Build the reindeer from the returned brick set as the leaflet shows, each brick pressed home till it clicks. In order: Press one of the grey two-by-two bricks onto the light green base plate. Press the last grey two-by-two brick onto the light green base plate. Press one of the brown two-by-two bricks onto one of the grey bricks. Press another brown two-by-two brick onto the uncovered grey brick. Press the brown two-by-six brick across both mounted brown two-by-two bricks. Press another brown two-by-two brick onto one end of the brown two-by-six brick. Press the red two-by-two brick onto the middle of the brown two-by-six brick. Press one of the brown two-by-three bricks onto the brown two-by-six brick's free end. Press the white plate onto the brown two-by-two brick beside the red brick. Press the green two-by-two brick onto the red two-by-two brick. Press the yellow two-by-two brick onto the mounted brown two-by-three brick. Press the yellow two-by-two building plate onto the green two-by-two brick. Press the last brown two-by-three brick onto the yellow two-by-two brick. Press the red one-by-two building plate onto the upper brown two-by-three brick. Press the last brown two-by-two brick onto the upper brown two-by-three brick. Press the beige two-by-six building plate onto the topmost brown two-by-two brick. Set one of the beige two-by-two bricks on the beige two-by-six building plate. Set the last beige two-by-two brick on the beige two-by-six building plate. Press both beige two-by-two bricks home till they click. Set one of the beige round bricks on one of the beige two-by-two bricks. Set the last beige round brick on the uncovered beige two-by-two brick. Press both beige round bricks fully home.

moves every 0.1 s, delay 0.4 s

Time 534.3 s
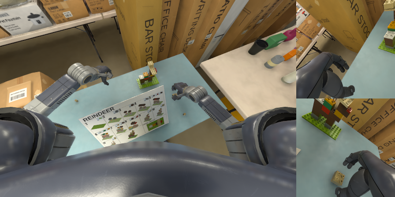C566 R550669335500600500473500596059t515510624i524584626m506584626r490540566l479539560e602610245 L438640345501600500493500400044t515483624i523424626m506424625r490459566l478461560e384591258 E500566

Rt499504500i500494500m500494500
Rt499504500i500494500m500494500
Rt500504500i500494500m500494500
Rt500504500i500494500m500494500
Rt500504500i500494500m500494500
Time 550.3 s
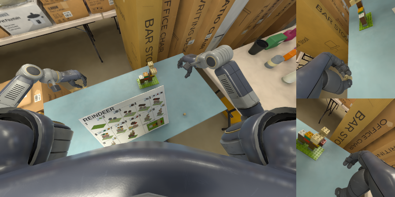C566 R554625349500600500466500594061t515508624i524585626m506584625r490540566l479539559e607601266 L400641337500600499436499423008t515466625i523444625m506442625r490458557l478459551e376576244 E500566

L547489518500493500500e505487540
L547489518500492500500e509493541
R501500499 L547489518500492500500e513498541
L547490519501493499500e518502542
L547490519501493499500e521501542
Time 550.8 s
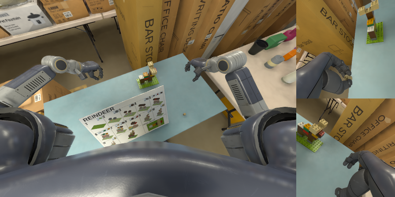C566 R563626345500600500466500594061t515508624i524585626m506584625r490540566l479539559e609602258 L427635348500600499446499416008t515466625i523444625m506442625r490458557l478459551e376569260 E500566

L547491518500492500500
R500499499 L547492518500492500500
L547492518500493500500
L547492519500493500500e537498539
L547493519501493500500e541496537
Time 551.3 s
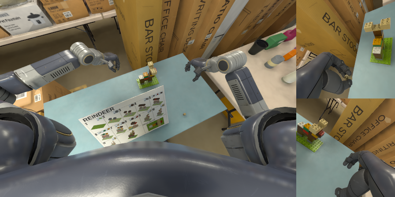C566 R563626345500600500466500594061t515508624i524585626m506584625r490540566l479539559e609602258 L453630359500600500457500409008t515466625i523444625m506442625r490458557l478459551e384567283 E500566

L547495518501493500500e543499532
L547497518501493500500e545499528
L543501517500494500500e545501523
L537505514500495500500e541503517
L525510509501496500500t500491497m499506498r500499499e530505510
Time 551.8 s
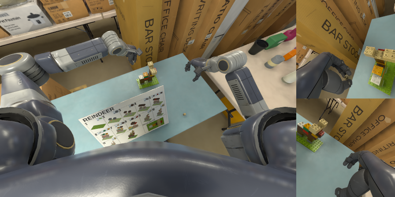C566 R563626345500600500466500594061t515508624i524585626m506584625r490540566l479539559e609601258 L479626370500600499471499404008t515466625i523444625m506442625r490458557l478459551e403568305 E500566

L513513504501497499500t500490496m499506497e517506504
L504509501i500505498e508505501
Lt500490497m500506497
hold
hold
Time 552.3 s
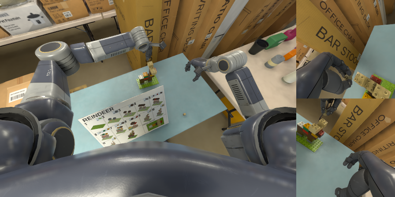C566 R562626345500600500466500594061t515508624i524585626m506584625r490540566l479539559e609601257 L501628379499600499481499402008t515466624i523444625m506442625r490458557l478459551e425568317 E500566

Lt500489497
hold
R498499499
L498499498
hold
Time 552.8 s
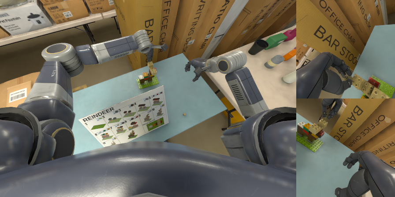C566 R563626345500600500466500594061t515508624i524585626m506584625r490540566l479539559e609602257 L502631380500600499482499402007t515466624i524446625m506442625r490457556l478459551e427570317 E500566

hold
hold
L499499497502499502500
L500498494504499504500
L501498493504500505500
R499499499 L500499494503500504500
